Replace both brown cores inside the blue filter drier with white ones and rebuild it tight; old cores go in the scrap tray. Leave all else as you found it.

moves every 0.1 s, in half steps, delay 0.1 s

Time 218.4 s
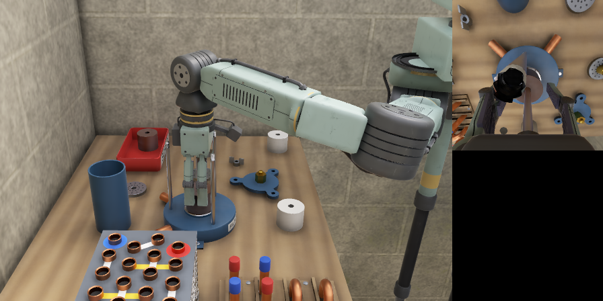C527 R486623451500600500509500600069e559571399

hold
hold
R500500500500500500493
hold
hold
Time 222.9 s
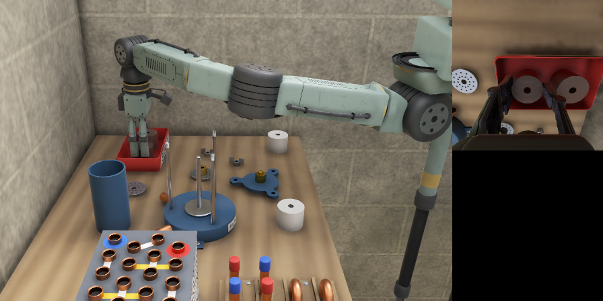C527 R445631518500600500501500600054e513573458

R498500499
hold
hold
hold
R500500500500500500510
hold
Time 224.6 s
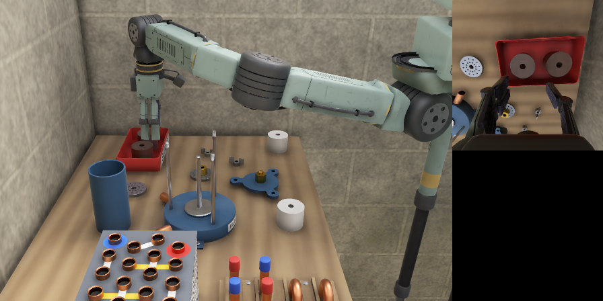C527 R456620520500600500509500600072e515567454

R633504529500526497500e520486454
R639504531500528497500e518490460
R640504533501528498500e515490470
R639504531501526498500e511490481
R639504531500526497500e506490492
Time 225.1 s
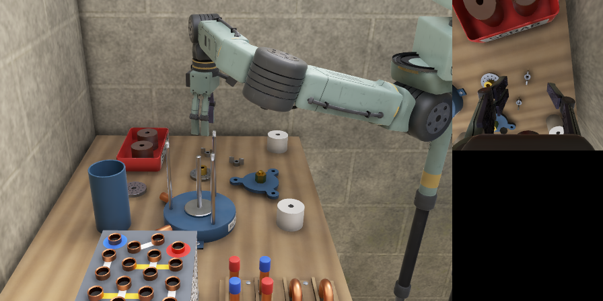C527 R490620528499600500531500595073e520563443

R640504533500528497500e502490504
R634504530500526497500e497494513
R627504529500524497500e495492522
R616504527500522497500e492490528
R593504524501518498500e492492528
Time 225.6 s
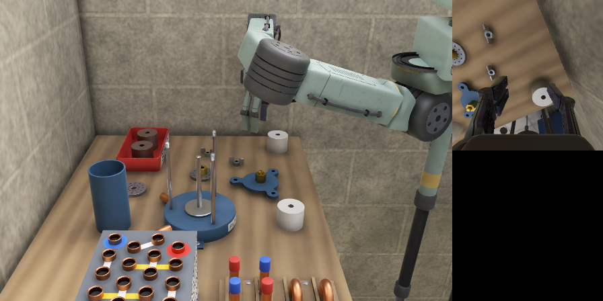C527 R523621535499600500551501586073e521560444

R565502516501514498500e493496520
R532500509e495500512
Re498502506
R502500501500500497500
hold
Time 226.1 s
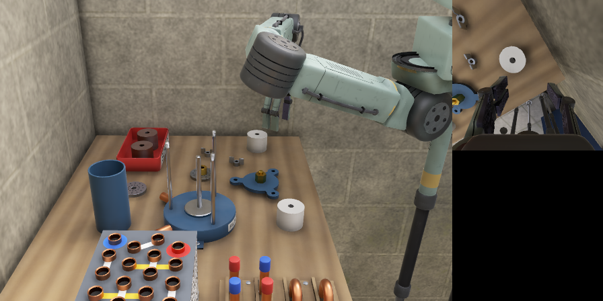C527 R535621538499600500558500582073e520558449

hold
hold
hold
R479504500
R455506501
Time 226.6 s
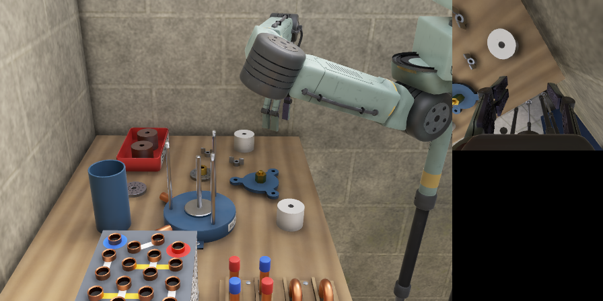C527 R535621538500600500558500582073e520559449

R428510502e497514495
R414514503e495516496
R416518503e494518500
R428520502e493520502
R453526502e493516502
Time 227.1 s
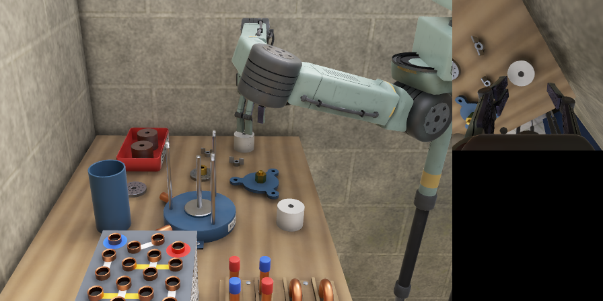C527 R516625538501600500558500582073e519563448

R479530500
R494530500
R500526500
R502516501
hold
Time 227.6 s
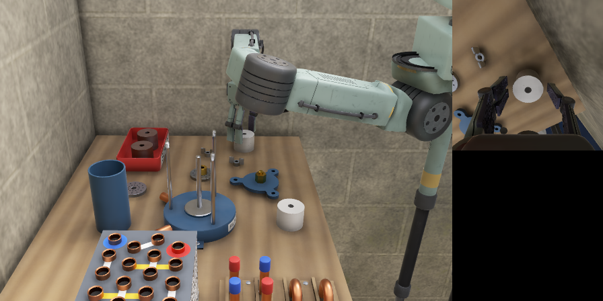C527 R512632539501600500558500582073e517567448

hold
R500500500500500500477
hold
hold
hold
hold
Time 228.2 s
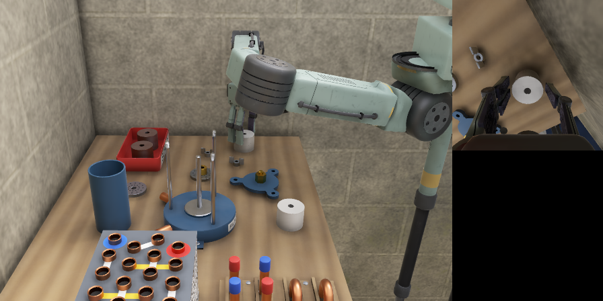C527 R512632539500600500558500582063e517567449

hold
hold
R500500500500500500494
hold
hold
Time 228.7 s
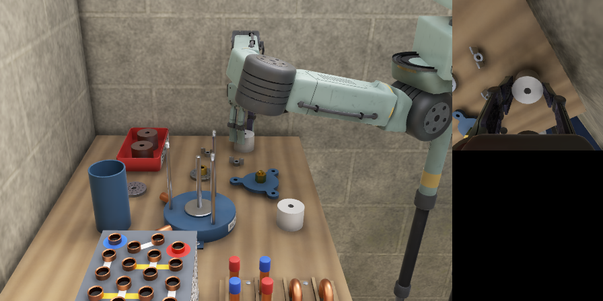C527 R512632539500600500558500582054e517567449

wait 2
R500476497
R496452492500498500500
R491430471500494500500e520466473
R484422447500492500500e532464453
R476420420500488500500e543468431
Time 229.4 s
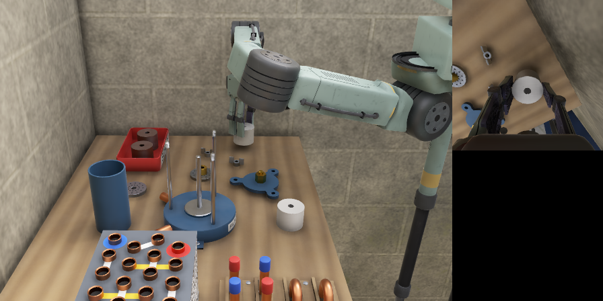C527 R511624536500600500556500583054e519564446

R471424404500484500500e548478422
R469426395500482500500e553478422
R467426393498480499500e556478427
R467426393498480499500e556480437
R469428398498482499500e554482446
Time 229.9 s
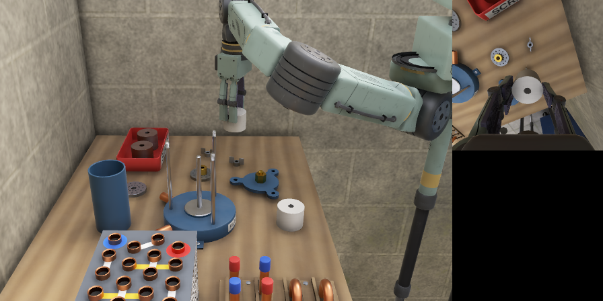C527 R504604512500600501544499590054e532557427

R469426395497482500500e554482452
R468426392497482500500e552482457
R468436392500482500500e547486464
R464444385500480500500e545490465
R463462382497478500500e541500467
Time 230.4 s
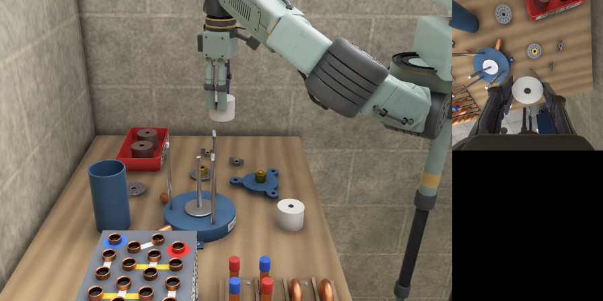C527 R496586485500600501529499596054e545553415

R463478380497478500500e539504470
R467494391500482500500e532508472
R471508407500484500500e525512477
R479526435499488502500
R487542463
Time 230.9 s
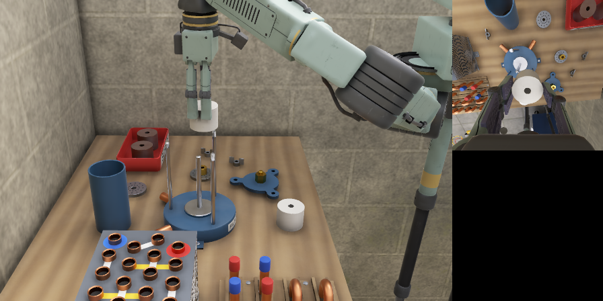C527 R488581457501600501512499599054e555555407

R493546486497498500500
R498542496
R500526500
hold
hold
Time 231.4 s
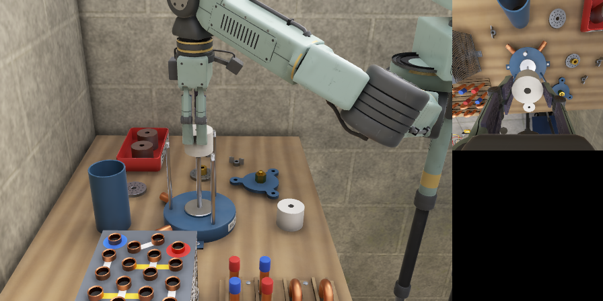C527 R486591451500600500509500600054e556560404

hold
R499510502
R499522502e504506495
R499534502e512494495
R500540500e517486496
R500552500e512504492
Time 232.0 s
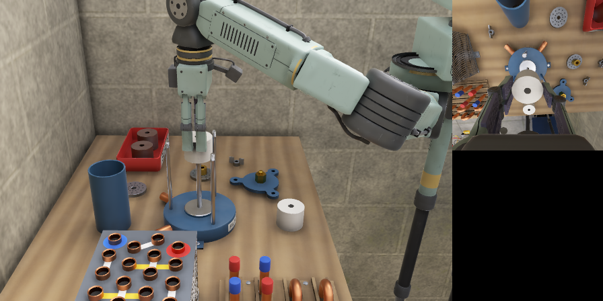C527 R485595452500600500509500600054e556560403

R500568500e506526487
R500578500e503538484
R500580500e502538486
R500572500e502532488
R500562500
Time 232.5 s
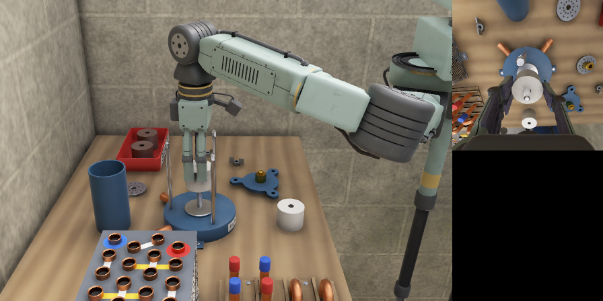C527 R485612452500600500509500600054e558566400

R500546500
R502532501
R500516500
hold
hold
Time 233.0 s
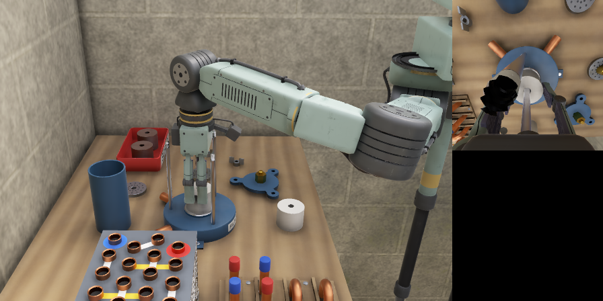C527 R485623452500600500509500600054e558571399

R500502500500500500515
hold
hold
hold
hold
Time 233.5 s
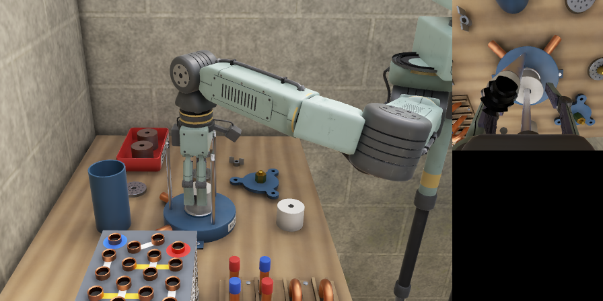C527 R485623452500600500509500600069e558571399

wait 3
R500476500
R500450500
R500422500e502460510
R500408500e501452514
R500400500e501450517
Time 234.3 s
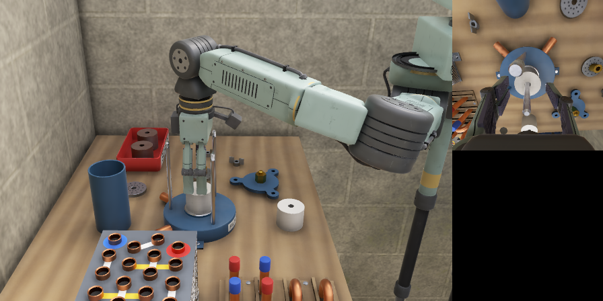C527 R486614452500600500509500600069e558567400

R497398503e496452520
R485414511e482458527
R469436524500500500507e467466535
R442466543e443480549
R422486557e426488563
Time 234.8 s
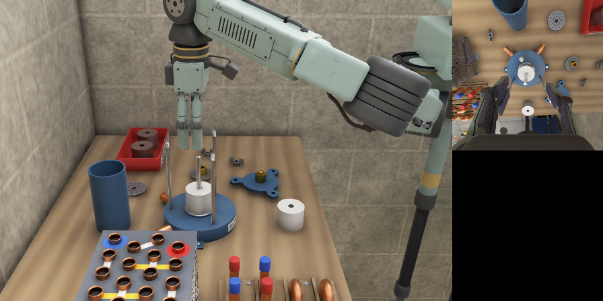C527 R483592454500600500509500600069e555556406

R420500560e423496566
R429502553e437500559
R452502535e458502540
R469506521e476502525
R480518514e484508513
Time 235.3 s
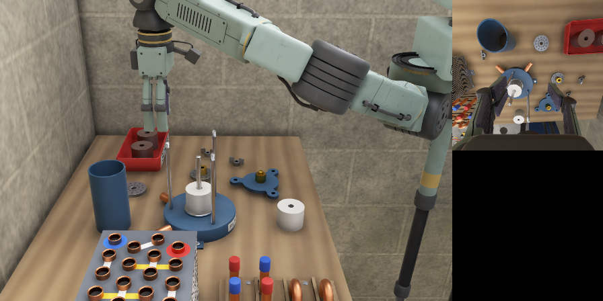C527 R466590467501600500509500600076e538554421

R479536516e484516510
R471562522e475530511
R461586527e469540515
R453604534e461550522
R449614538e457558529
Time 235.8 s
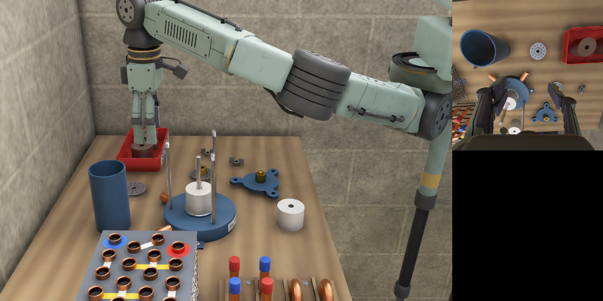C527 R459601472500600500509500600076e533560424

R450612537e459556533
R456602533e464550533
R465578526e475538526
R476554519
R487528510
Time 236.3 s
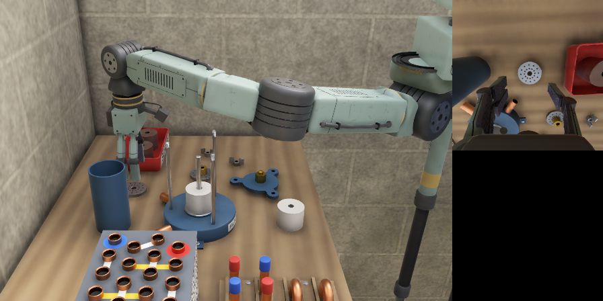C527 R447627480501600500509500600076e523573432

hold
hold
hold
R500514500
R501526498
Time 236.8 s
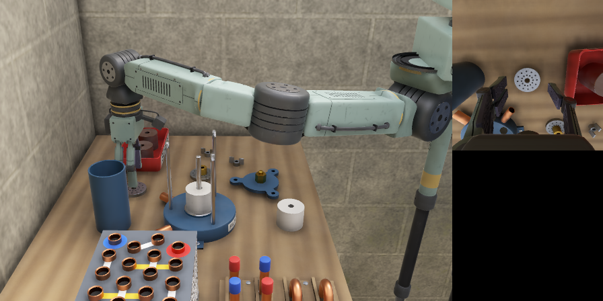C527 R446631482500600500509500600076e522575434

R501532498
R498528499
R500524500
R500522500
R500514500
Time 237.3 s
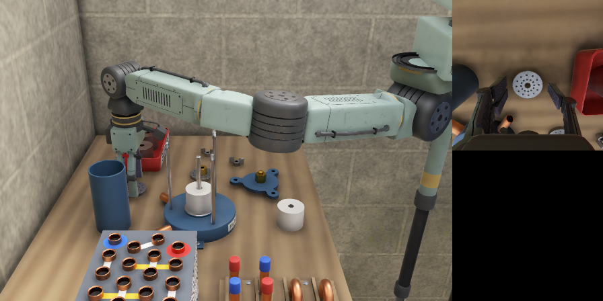C527 R446638481500600500509500600076e522579433

hold
hold
R500500500500500500470
hold
hold
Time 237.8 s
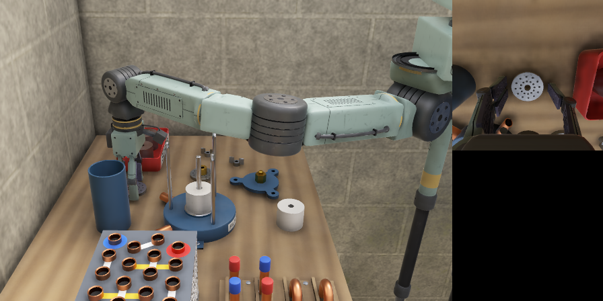C527 R446639481500600500509500600074e522580433

hold
hold
hold
hold
hold
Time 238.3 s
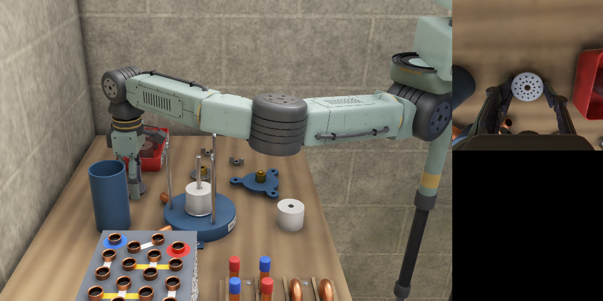C527 R446639481500600500509500600057e522580433

hold
hold
R500476500
R501448498e503470503
R508418494e510454498
R517400486e515448492
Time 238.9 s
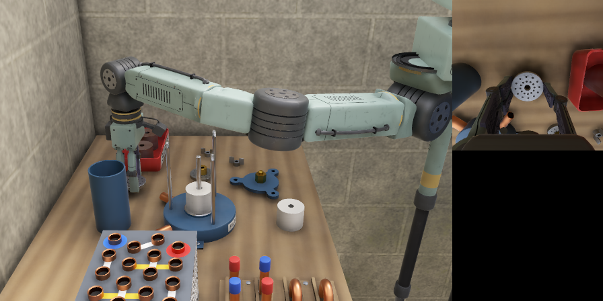C527 R446633481500600500509500600057e522577433

R529388478e526444482
R540382471e532438478
R547378466e536440476
R550378463e539442476
R562394455e548450465
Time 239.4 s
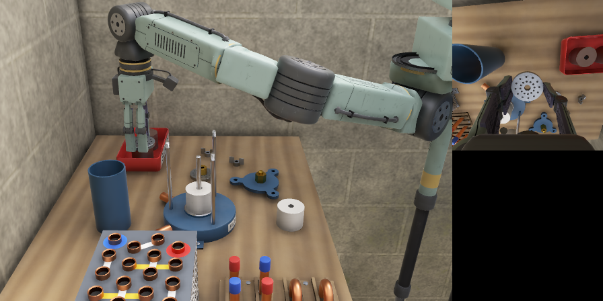C527 R455603474499600500509500600057e529562428

R576412444e563456451
R594442430e580472431
R600470425e589486423
R592496431e584502429
R575512443e572508443
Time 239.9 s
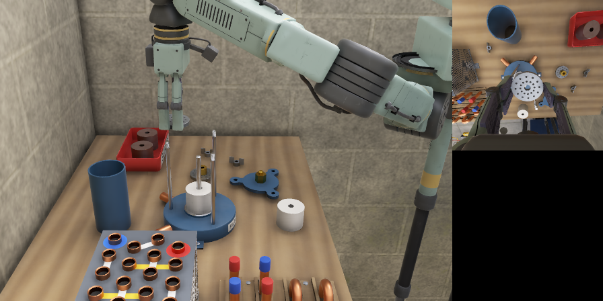C527 R476587459499600500509501600057e547553413

R552530460
R529544478
R512552492
R503546497
R501528498
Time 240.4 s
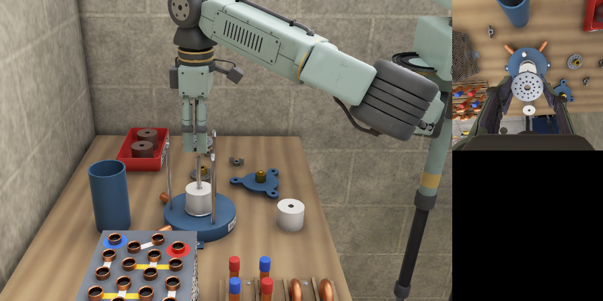C527 R486596452500600500509500600057e558557403

hold
hold
hold
R499510502
R500522503
R502530501e502510494
